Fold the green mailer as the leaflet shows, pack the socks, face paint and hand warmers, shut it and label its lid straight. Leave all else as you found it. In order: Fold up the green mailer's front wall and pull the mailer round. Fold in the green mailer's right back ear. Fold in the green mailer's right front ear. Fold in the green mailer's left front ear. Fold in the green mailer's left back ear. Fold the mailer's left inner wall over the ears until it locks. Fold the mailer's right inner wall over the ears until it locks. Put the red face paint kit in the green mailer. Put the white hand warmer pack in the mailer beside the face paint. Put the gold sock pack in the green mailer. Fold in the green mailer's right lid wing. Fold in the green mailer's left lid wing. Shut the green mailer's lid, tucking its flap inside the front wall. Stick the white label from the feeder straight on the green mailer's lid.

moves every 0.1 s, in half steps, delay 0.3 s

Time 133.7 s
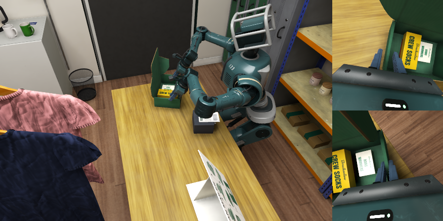C545 R504758589446584507514500599009e556712657 L501748529449585511517497599030e538693449

L482484460519504469500e527514471
L479484459519506469500e520510479
L468484460520506470500
L453486462519506473500
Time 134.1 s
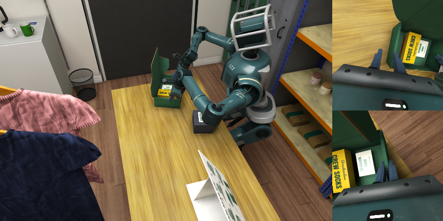C545 R504758589446584507514500599009e556712657 L499742521468592523518482597030e546697439

L434486464518506478500
L418488469517506481500
L409490478513506483500
L409492490513506486500
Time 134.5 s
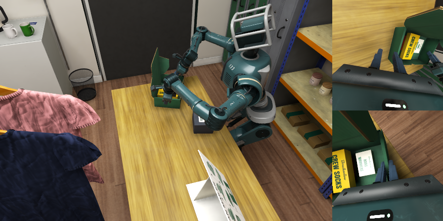C545 R504758589446584508514500599009e556712657 L492739512490592538516464592030e548699437

L420494513507504489500
L435500535502504492500
L468508553e465496556
L502516556500500500500e490496519
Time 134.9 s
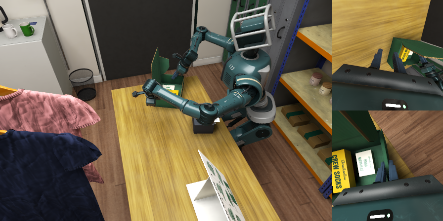C545 R504758589446584508514500599009e556712657 L474736508504588548515452586030e537700447

L533520541501498502500
L551520524503496505500
L561512514503494510500
L566502515502494512500
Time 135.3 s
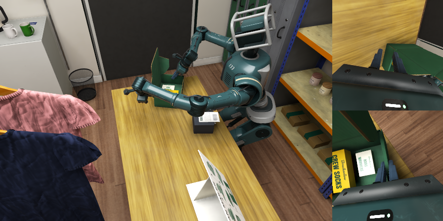C545 R504758589446584507514500599009e556712657 L466737517509586549515450585030e529700459

L558496525498492517500
L549494537494490522500
L535494545490488527500
L520492544486488528500
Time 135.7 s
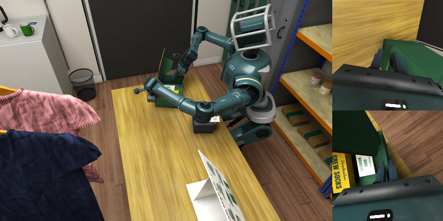C545 R504758589446584507513500599009e556712658 L478740521501586551514450585029e537701448

L508492542485490529500
L499492539482490529500e487460530
L492492543480492530500
L486492545479496528500
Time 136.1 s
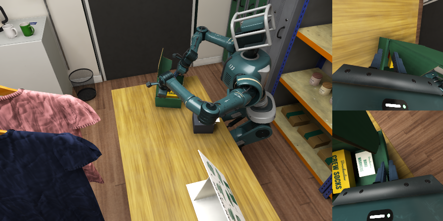C545 R504758589446584507513500599009e556712658 L486739529480588543515459590029e540697444

L476496543480496525500
L470496540482496524500
L472498532486498520500
L480498521489500513500
